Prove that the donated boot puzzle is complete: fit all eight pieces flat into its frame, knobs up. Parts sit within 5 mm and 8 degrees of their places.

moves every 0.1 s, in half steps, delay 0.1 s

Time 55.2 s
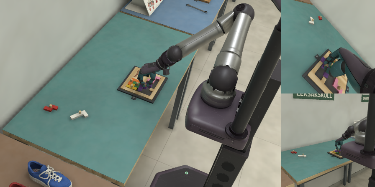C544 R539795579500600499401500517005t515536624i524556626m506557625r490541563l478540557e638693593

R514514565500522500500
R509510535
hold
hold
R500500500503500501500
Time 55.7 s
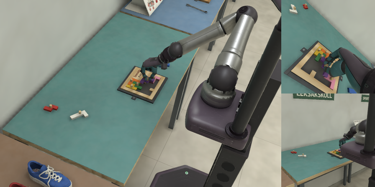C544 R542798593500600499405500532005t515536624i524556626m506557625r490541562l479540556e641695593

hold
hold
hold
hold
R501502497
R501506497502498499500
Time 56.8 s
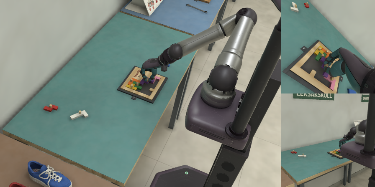C544 R542800593500600502404499529005t515536624i524556626m506557625r490541562l479540556e642698594

R500514500
R500512500
R502514499
R501514497
R499514498
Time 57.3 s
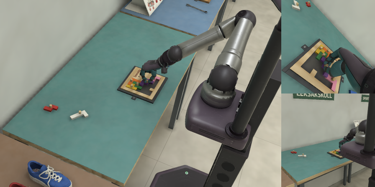C544 R541802593500600503404499527005t515536624i524556626m506557625r490541562l479540556e642702595

R499510498
R498508501
R500506500
R500506500
hold
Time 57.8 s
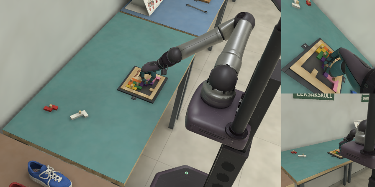C544 R541805593500600503404499527005t515536624i524556626m506557625r490541562l479540556e642705596

hold
hold
hold
R499502498t500501500i500499500
Rt500501500i500500501m500499500
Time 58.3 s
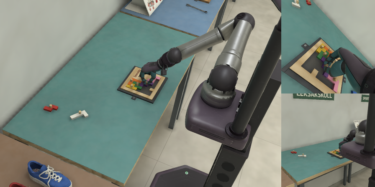C544 R541805593500600503404499527006t515536624i524556626m506557625r490541562l479540556e642706596

Rt500498500i500502500m500502500
R502496499t500496500i500504499m500505500
R501480497t500493500i500509499m500507500r500500501l500500501
R503464501t500496500i500508499m500505500r500500502l500500502
R509452513500508500500i500504500m500502500
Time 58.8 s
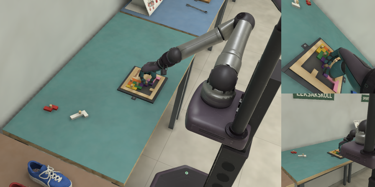C544 R541804593500600503404499527017t515530625i524562626m506563625r490541563l479540557e642705596

R521452532500518500500r500500502
R536458562498532501500i500499500l500500501
R552466590498546501500
R567476616498558501500r500499501l500499501
R575486633498568501500
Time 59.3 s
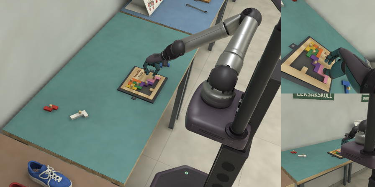C544 R547796603500600502410499544019t515530624i524564625m506564625r490541565l478540559e646696591

R581500641498572501500
R582512643498574501500
R576522634498568501500
R569526620497562499500
R554530594499548498500
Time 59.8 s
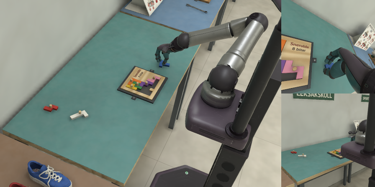C544 R562797631500600500441499581019t515530624i524564625m506564625r490540566l478539560e654700588

R539528567500536500500
R522522538
hold
hold
hold
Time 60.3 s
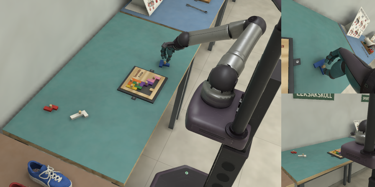C544 R569802642500600500458500591019t515530624i524564625m506564625r490540566l478539560e654705590

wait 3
R498498497
hold
hold
R499504496
R499512496
R499522496
R501526497t500505500i500495500m500495500
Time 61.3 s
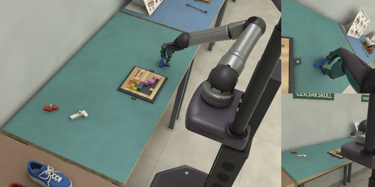C544 R568803642500600500458500591019t515530624i524564625m506564625r490540566l478539560e654706590

R501524497
R501518497t500505500i500494500m500495500
Rt500505500i500494500m500494500
Rt500505500i500494500m500494500
Rt500500499m500499500
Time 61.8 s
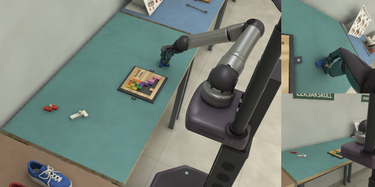C544 R568807642500600500458500591006t515536625i524556626m507557626r490540566l478539560e654710591

R499498498t501503499i499498499m500499499r500500499l501500499
R499488498i499499499r500501498l501501498
R498476497i499500499
R493458486500492500500r500501498
R485448469500482500500
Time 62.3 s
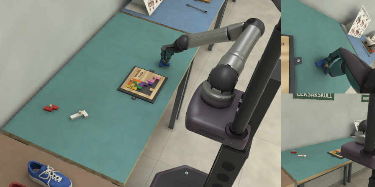C544 R568805642500600500458500591006t515536625i524556626m507556626r490541564l479540558e654709591

R474444445500466500500
R462448424500452500500
R451458403500438500500e492436481
R442468390500428500500e478436485
R439478382500422500500e463434491
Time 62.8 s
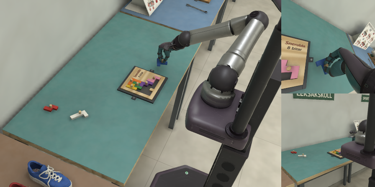C544 R562796630500600500434500575006t515536625i524557626m507556626r490541563l479540558e653697588

R438486380500420500500e443430497
R437494379498420501500e429434501
R435500380498422501500t499503499r500500499l500500499e446470512
R435506380498422501500e478528524
R437508381500422500500e505578537
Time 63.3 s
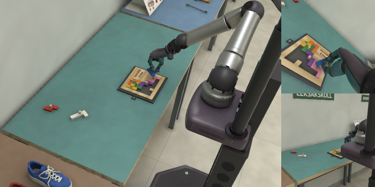C544 R549794606500600500405500531006t515536625i524557626m507556626r490541563l479540557e643685587

R441512385498426501500
R449514400498432501500
R461516423498448501500
R474514445501464502500
R486510468501480502500
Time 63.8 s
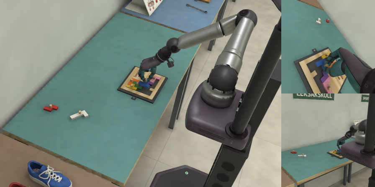C544 R539797587500600499401500485006t515536624i524557626m507557626r490541563l479540557e643700594

hold
R498502494
hold
hold
R501502497
R501506497500498500500
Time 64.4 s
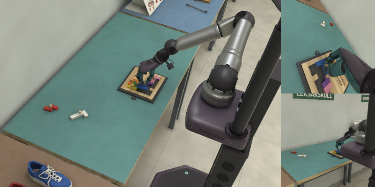C544 R538798584500600500402500479006t515536624i524557626m507557626r490541563l479540557e641704596

R501510497501496502500
R500512500501494502500
R500514500503494501500
R502514499503496501500
R501514497e502516503
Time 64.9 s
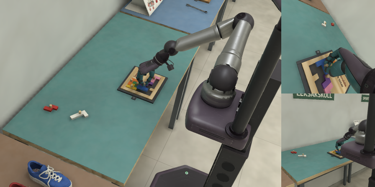C544 R537800584499600501403499477006t515536624i524557626m507557626r490541563l479540557e641706596

R501514497e499516503
R501514497e499516503
R500514500e495510503
R499514498e498508504
R499514498e493506504
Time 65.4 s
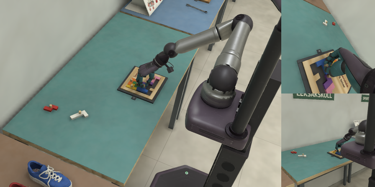C544 R537803584499600501403499476006t515536624i524557626m507557626r490541563l479540557e641708597

R499512498m499498498e491504504
R499510498e495502503
R499506498e497502502
R499504498e494504502
R499504498e501502502
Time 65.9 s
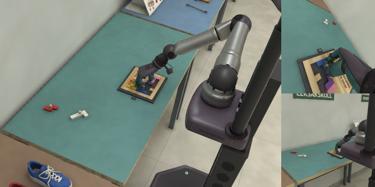C544 R537805584499600501403499476005t514536624i524556626m506556625r490541563l479540557e640710598

Re498502501
hold
hold
hold
Rt500501500i500499500m500499500
R502500499t500499500i500499500m500499500
